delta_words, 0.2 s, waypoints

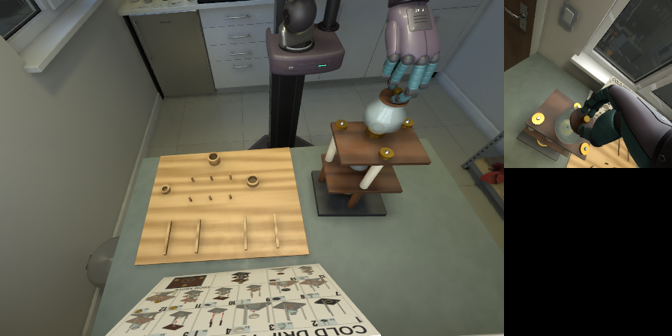R 267 284 376, 3 100 0, 5 0 -100, 21, tips 15 29 124, 24 65 125, 6 65 125, -10 43 56, -22 41 51. Base. Camera 662, -4 82 58, 100 5 0

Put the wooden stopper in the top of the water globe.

R down 1 open 31t500482499i499517499m500512500r500498507l501498506 B500500500
